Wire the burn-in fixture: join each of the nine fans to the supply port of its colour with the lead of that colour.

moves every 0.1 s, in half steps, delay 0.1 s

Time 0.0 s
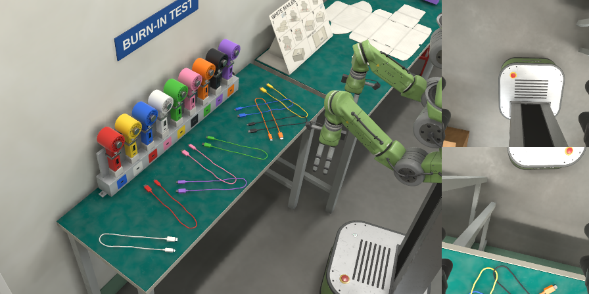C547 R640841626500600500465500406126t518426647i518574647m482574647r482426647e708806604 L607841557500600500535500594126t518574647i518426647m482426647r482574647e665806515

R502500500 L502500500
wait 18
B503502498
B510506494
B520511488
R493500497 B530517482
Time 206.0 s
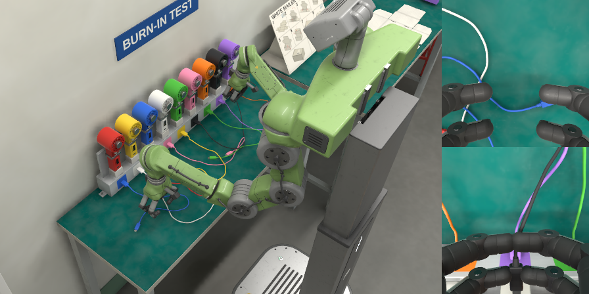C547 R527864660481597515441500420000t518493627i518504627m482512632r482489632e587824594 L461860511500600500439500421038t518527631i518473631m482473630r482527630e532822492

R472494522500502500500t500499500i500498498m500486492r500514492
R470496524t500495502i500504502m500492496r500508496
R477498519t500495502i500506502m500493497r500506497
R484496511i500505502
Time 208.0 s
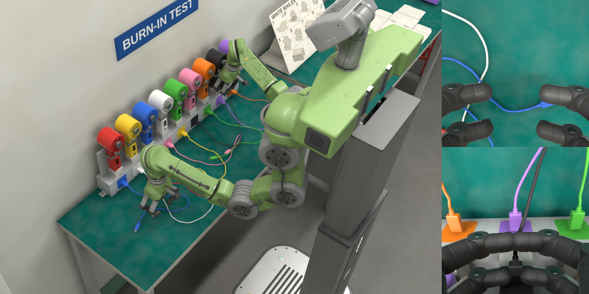C547 R517862667481597515439500421000t519494627i518504627m482512632r482488632e578817603 L462860511499600501439500421038t518527631i518473631m482473630r482527630e532822492

R479494518
R481494516t499518486i500473476
hold
Rt500518486
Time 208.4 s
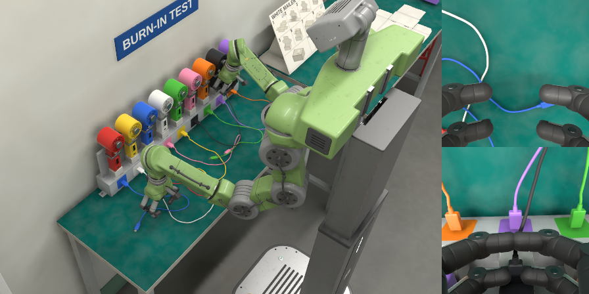C547 R516862668480597515439500421000t517494628i518504628m482512632r482488631e578818603 L462860511499600501439500421038t518527631i518473631m482473630r482527630e532822492

R483494516500500498500i500472475
R486494513t501515488i500477480m500469474r500531474
R491494508t500500498i500494493m500486489r500514489
R495494505t500484502i500516501m500508498r500492498
R498492500t500479503i500523502m500515499r500485499
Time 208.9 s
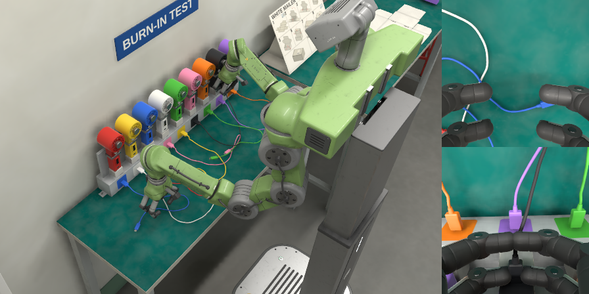C547 R516862668480597515439500421000t518493628i518504628m482512631r482488631e578818602 L462860511500600500439500421038t518527631i518473631m482473630r482527630e532822492

R502490498i500526503m500518500r500482500
R504488497i500523503m500512501r500488501
R504486497i500510501m500504500r500496500
Ri500500501
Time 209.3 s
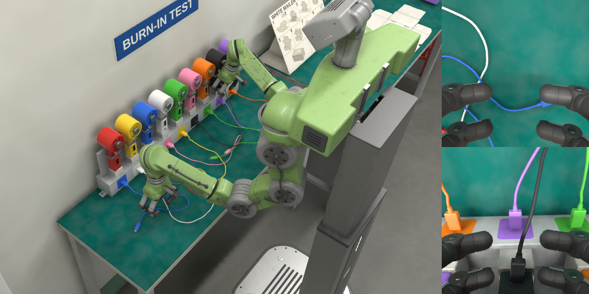C547 R516862668481597515439500421041t518473631i518531630m482528630r482472630e579818602 L461860512500600500439500421038t518527631i518473631m482473630r482527630e532822492

R502482498i500496500
R505476495i500496500
R516464487
R532460475
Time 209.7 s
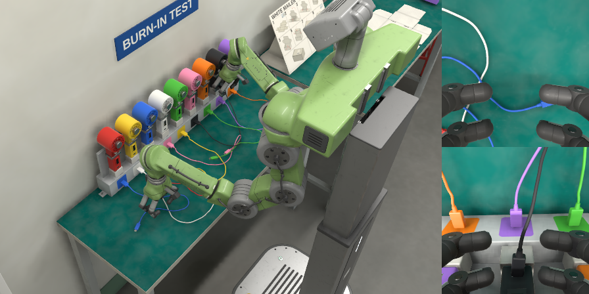C547 R518857667480597516439501421039t518473631i518528630m482528630r482472630e580819601 L462860511500600500439500421038t518527631i518473631m482473630r482527630e532822492

R557464458497504496500
R582470441495510497500
R603486443493522495500
R615504463492534491500t500500499
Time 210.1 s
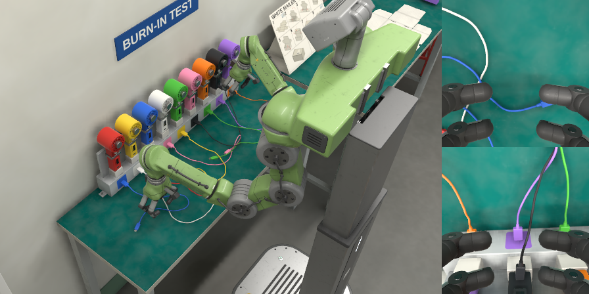C547 R530851658482597516435500424038t518473631i518528630m482528630r482472630e586822595 L461860511500600500439500421038t518527631i518473631m482473630r482527630e532822492

R615522494488544490500
R609534524486552491500
R603540545486554491500
R600544552486556491500
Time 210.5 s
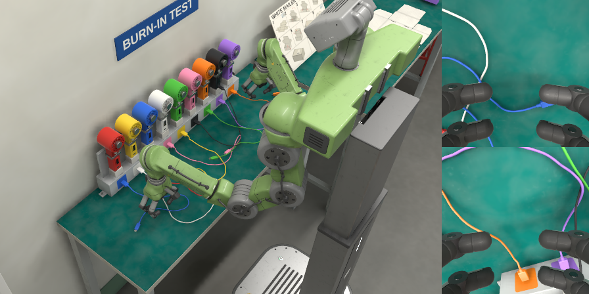C547 R556857660493599512412499453038t518473630i518528630m482528630r482472630e596825591 L461860511500600500439500421038t518527631i518473631m482473630r482527630e532822492

R598542552484556493500
R600540552485554495500
R600540552487552496500
R600542554489548498500
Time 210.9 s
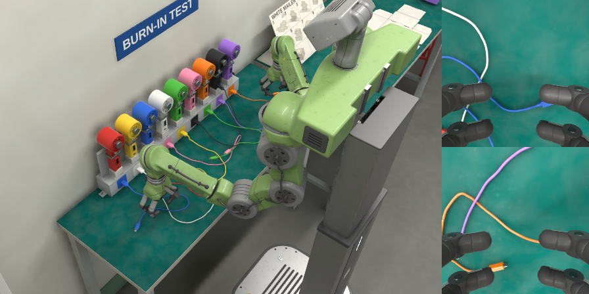C547 R575865670499600502401499487038t518473630i518528630m482528630r482472630e599825597 L461860511500600500439500421038t518527631i518473631m482473630r482527630e532822492

R591538547491538498500
R573530539494526499500
R545518524498514500500
R520506508
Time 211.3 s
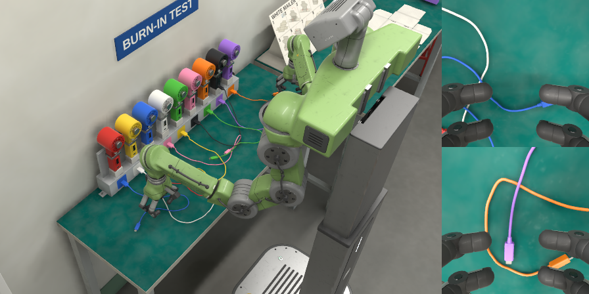C547 R593873679499600496401499513038t518473630i518528630m482528630r482472630e605823607 L462860512500600500439500421038t518527631i518473631m482473630r482527630e532822492

hold
hold
hold
hold
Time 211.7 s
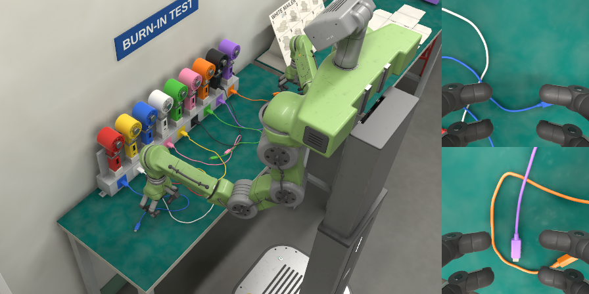C547 R593873679499600496401499513038t518473630i518528630m482528630r482472630e605823606 L461860511500600500439500421038t518527631i518473631m482473630r482527630e532822492

R502498498
hold
hold
R499500496
R499510496500502500500t500505500i500495500m500495500r500505500
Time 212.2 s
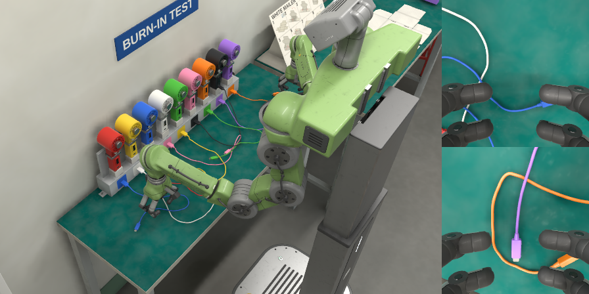C547 R593873679499600497401499513038t518473630i518528630m482528630r482472630e605823606 L462860511500600500439500421038t518527631i518473631m482473630r482527630e532822492

R499522496502504500500
R499536496502506500500i500495500
R499544496504506499500i500495500m500495500r500505500
R499540496t500501500
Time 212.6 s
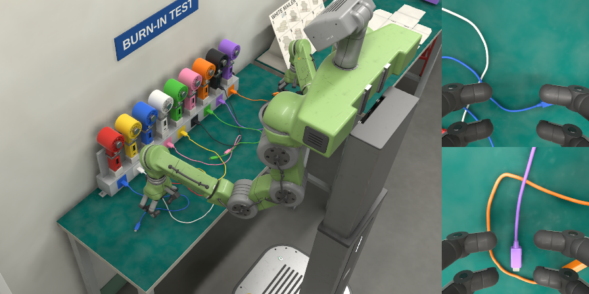C547 R593879679499600497401500516029t518478630i518523630m482523630r482477630e605824605 L461860511500600500439500421038t518527631i518473631m482473630r482527630e532822492

R499530496502502500500t500502500i500496500m500496500r500504500
R500526498t500503500
R502524498t500504500i500496500m500496500r500504500
R502516498t500504500
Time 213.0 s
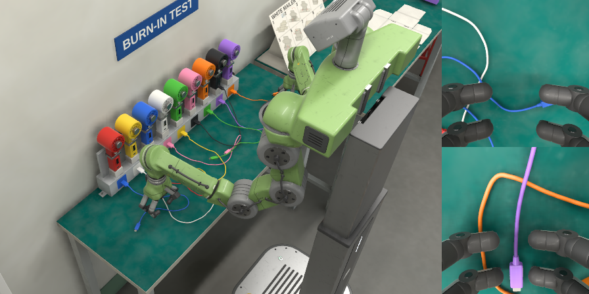C547 R593887679500600498402500518021t518481630i518518630m482518630r482482630e605826604 L461860511500600500439500421038t518527631i518473631m482473630r482527630e532822492

R502510498t500504500
Rt500501499i500497499m500497499r500503499
Rt500503498i500494497m500493497r500507497
Rt500505498i500490496m500490496r500510496
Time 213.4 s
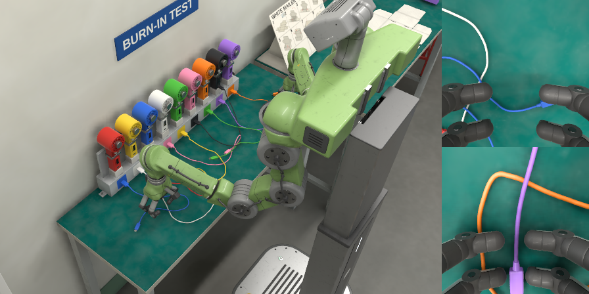C547 R593888679500600499402500518015t518484630i518515630m482516630r482484630e605826604 L461860511500600500439500421038t518527631i518473631m482473630r482527630e532822492

Rt500505498
Rt500504499i500494498m500493498r500508498
Rt500503499i500496499m500492497
R502502498m500491497r500509497
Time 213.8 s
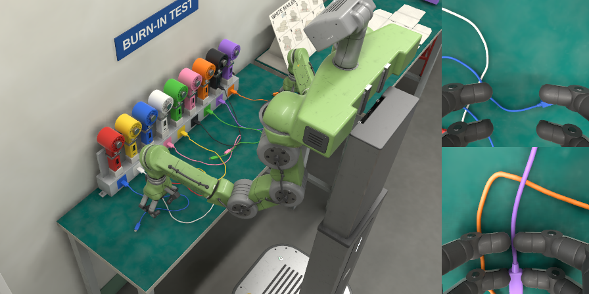C547 R593888679500600499402500518001t518489628i518506626m482512629r482488629e605826603 L461860511500600500439500421038t518527631i518473631m482473630r482527630e532822492

Rt500503500i500497500r500510497
Rm500490496
Rt500503499i500496499
Rt500503498m500489496r500511496
hold
Rt500506497i500492496m500486493r500515493
R502498498t500513492i500483488m500476485r500524485
R500488498t500520485i500474477m500467473r500533473
R500466498t500520484i500473476m500466471r500534471
